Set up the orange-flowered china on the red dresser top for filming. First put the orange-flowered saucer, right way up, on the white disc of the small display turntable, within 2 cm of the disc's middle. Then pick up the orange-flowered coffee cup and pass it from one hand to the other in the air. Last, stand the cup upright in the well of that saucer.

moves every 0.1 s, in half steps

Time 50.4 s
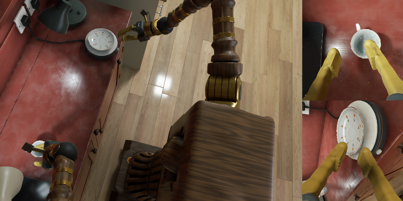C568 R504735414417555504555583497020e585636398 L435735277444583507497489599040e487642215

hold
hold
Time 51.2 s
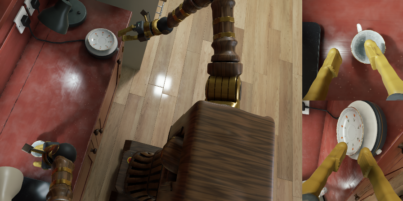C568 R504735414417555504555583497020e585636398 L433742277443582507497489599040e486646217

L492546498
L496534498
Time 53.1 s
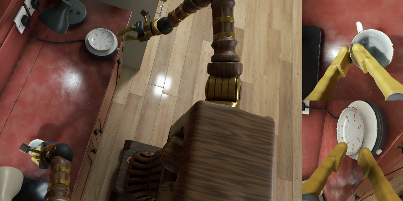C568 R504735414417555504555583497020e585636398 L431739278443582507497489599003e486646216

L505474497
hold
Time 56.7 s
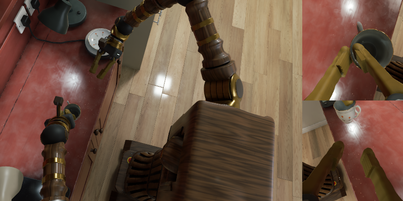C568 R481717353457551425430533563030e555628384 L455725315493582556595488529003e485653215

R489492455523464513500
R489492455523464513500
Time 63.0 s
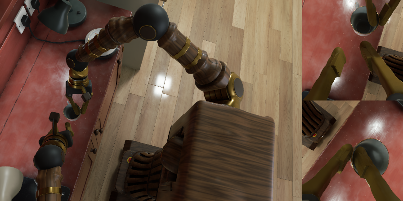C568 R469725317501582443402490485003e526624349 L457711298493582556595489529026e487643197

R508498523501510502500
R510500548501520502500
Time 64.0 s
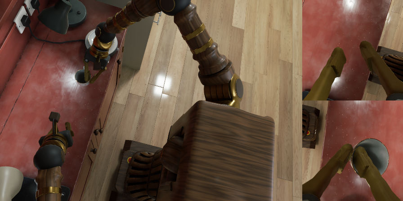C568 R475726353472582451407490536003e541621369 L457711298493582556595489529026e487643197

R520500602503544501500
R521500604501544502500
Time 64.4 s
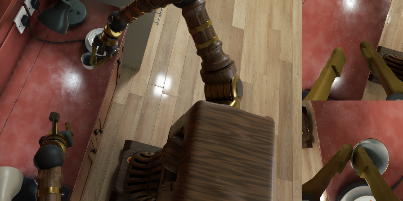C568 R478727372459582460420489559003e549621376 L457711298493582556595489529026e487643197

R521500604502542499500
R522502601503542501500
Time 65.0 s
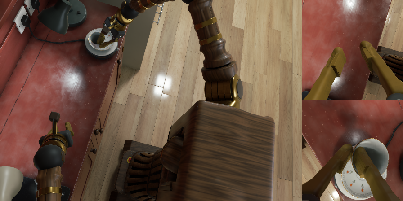C568 R482729398448582477446489583003e557624384 L457711298493582556595489529026e487643197

R518510574502528499500
R516506557502522499500
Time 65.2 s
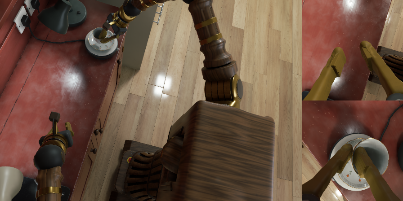C568 R484730404447583482453489587003e558626385 L457711298493582556595489529026e487643197

R512502540500514500500
R509500521501508502500
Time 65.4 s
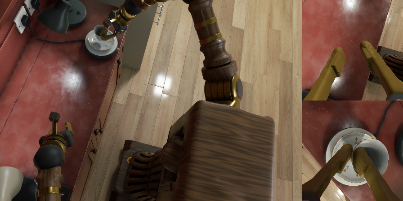C568 R484730407446583483456489589003e559627386 L457711298493582556595489529026e487643197

hold
hold
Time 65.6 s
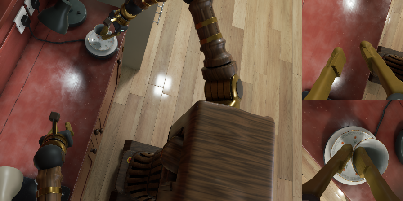C568 R484731408446582484457489590003e559627387 L457711298493582556595489529026e487643197

hold
hold
R506502501
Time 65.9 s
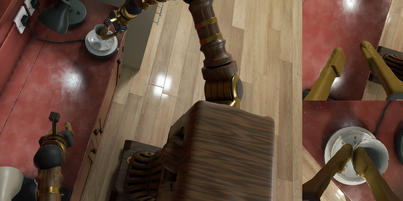C568 R484731408445582484457489590003e559627387 L457711298493582556595489529026e487643197

R504510499
R504520499
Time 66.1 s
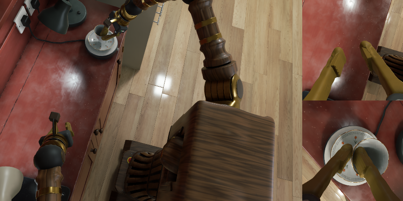C568 R484732408446582484457489590003e559628387 L457711298493582556595489529026e487643197

R504524499
R504520499
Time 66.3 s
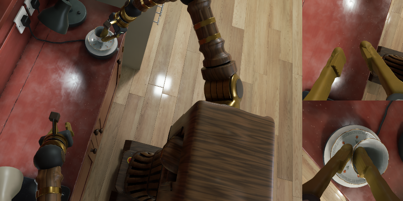C568 R484735408446582484457489590003e559630388 L457711298493582556595489529026e487643197

R506516498
R507508500
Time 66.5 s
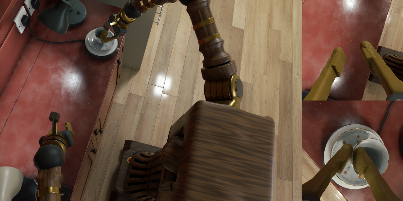C568 R484736407446582484457489590003e559631388 L457711298493582556595489529026e487643197

R506504501
R506500501
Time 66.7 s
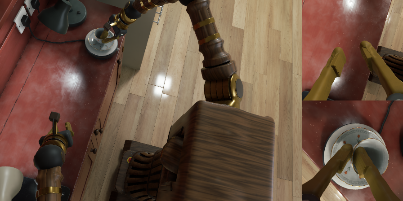C568 R484737408445582484457489590003e559632389 L457711298493582556595489529026e487643197

hold
R504496499502500499500
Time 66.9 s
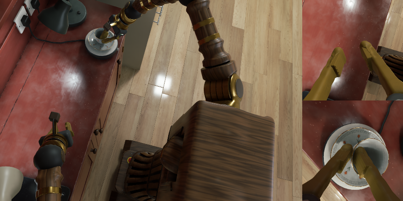C568 R484737408446582484457489590003e559632389 L457711298493582556595489529026e487643197

hold
hold
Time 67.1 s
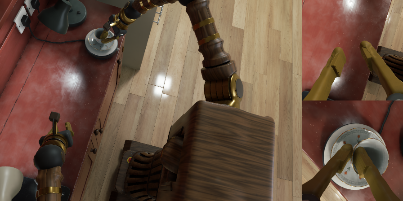C568 R484737407446583484457489589003e558632388 L457711298493582556595489529026e487643197

R506496501500500500532
hold
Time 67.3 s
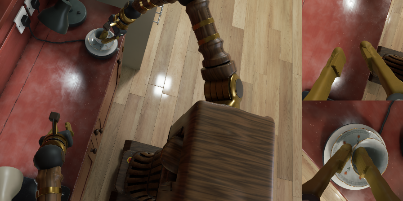C568 R484737408446583484457489589012e558632388 L457711298493582556595489529026e487643197

hold
hold
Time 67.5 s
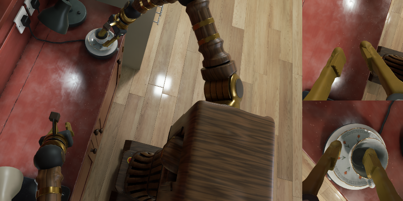C568 R484737408446583484457489589038e558632388 L457711298493582556595489529026e487643197

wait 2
R507496500
R510488501
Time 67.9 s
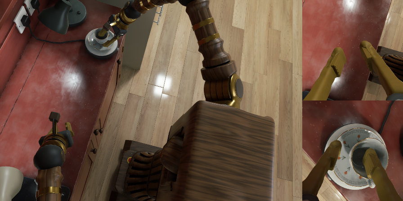C568 R484737407446583484457489589038e558632388 L457711298493582556595489529026e487643197

R514476503
R518460505
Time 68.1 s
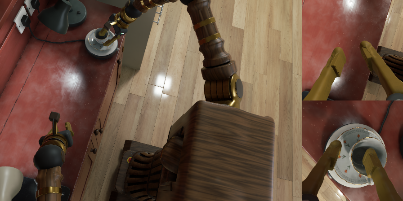C568 R485735408446583484457489589038e559631388 L457711298493582556595489529026e487643197

R524446508e478474474
R534434508
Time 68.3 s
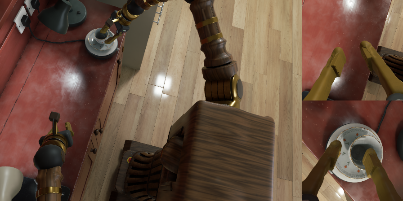C568 R487730408446583484457489589038e560627387 L457711298493582556595489529026e487643197

R541426511
R541432511
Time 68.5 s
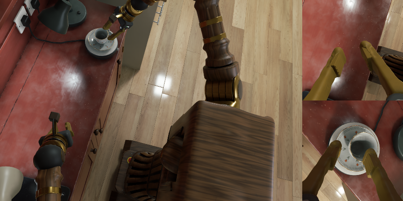C568 R490724409446582484457489589038e563622385 L457711298493582556595489529026e487643197

R534444511
R522466504
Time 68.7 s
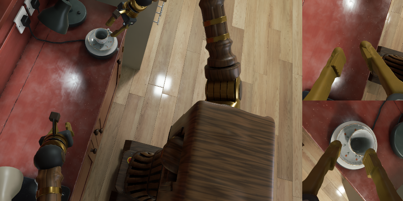C568 R493719410446582484457489590038e565618383 L457711298493582556595489529026e487643197

hold
R507494500
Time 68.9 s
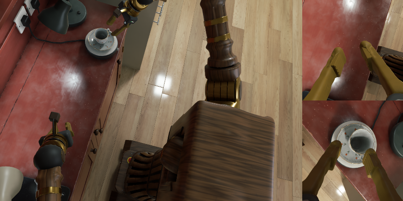C568 R493718410446583484457489589038e566617383 L457711298493582556595489529026e487643197

hold
hold
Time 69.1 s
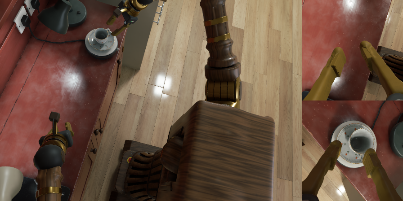C568 R493718410446583484457489589038e566617383 L457711298493582556595489529026e487643197

hold
hold
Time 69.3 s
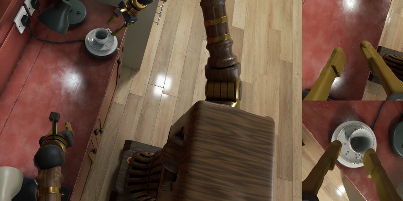C568 R493718410446583484457489589038e566617383 L457711298493582556595489529026e487643197

hold
hold
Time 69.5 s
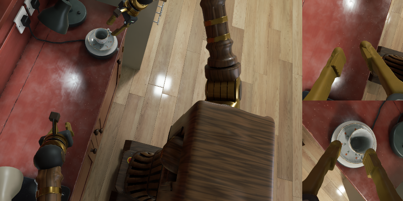C568 R493718410446583484457489589038e566617383 L457711298493582556595489529026e487643197

done
